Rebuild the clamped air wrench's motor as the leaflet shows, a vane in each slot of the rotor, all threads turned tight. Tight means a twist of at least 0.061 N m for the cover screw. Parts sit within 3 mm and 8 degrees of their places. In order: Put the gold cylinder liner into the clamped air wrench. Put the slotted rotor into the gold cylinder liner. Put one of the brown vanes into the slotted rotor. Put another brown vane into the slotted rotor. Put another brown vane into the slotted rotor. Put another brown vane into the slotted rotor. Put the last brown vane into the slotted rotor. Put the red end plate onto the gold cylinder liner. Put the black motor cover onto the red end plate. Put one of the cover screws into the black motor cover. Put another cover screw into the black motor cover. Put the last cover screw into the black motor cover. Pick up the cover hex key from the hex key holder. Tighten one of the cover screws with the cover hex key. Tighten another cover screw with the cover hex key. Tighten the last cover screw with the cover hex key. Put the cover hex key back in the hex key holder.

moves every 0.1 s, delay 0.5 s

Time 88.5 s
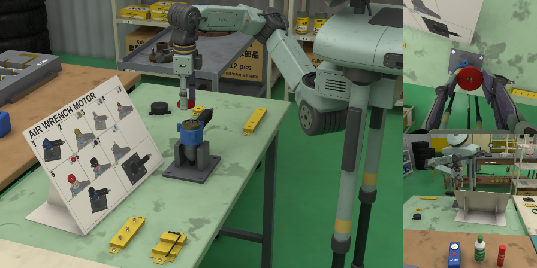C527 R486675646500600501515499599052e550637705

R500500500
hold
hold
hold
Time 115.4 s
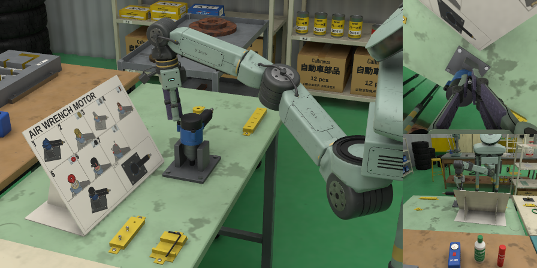C527 R476685647511599496479507598012e546649607

R498486500500500500505
R497483496500499500500
R495484490500497500500
R490492475500493501500
R486500460499489502500
R483508446499486502500
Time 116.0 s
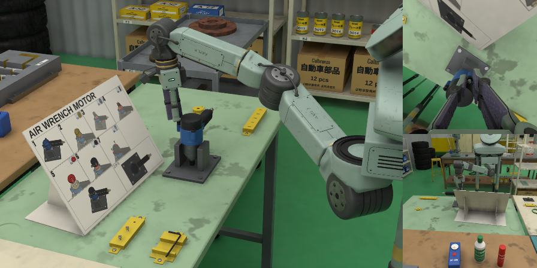C527 R476683646511599496479507598013e544648606

R481512439499484503500
R479516435499482503500
R479518433499482503500
R479520433499482503500
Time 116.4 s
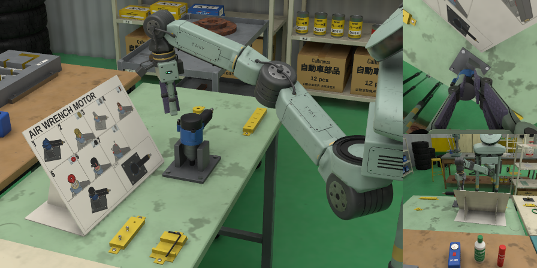C527 R473679639510599496472506596018e545646606

R480521434499482503500
R480523435499482503500
R480525435499482503500
R480528438499482503500
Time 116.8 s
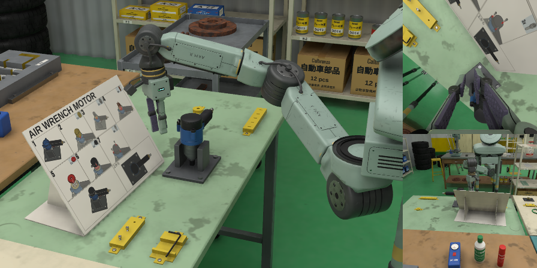C527 R465684615507600498451505587018e547647607

R481531440499482503500
R485536450500485502500
R488538462500488502500
R493537477500492501500
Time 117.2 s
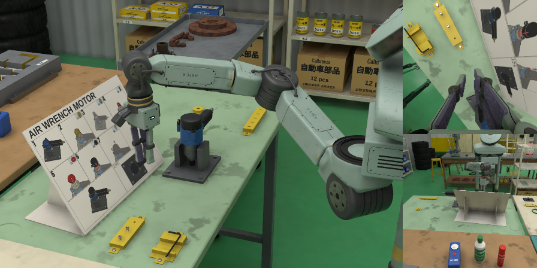C527 R457693588504600499430503572018e541651605

R497532490500496501500
R499524498
R500516500
R500507500
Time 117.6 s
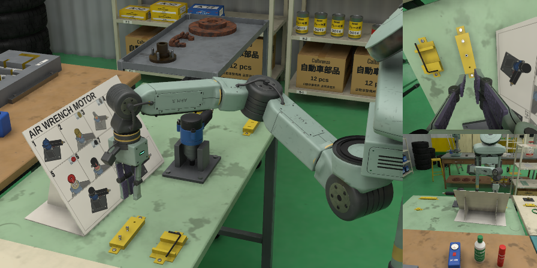C527 R450706565501600500415501553018e531657601

R500502500
hold
hold
hold
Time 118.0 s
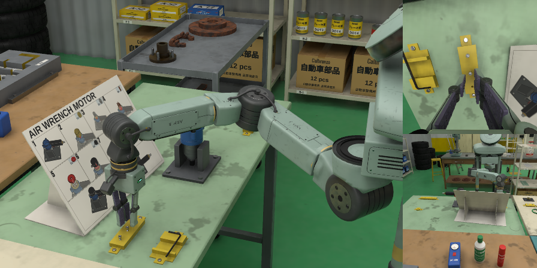C527 R449718561500600501413500549018e529662602

hold
hold
hold
R500500500500500500489
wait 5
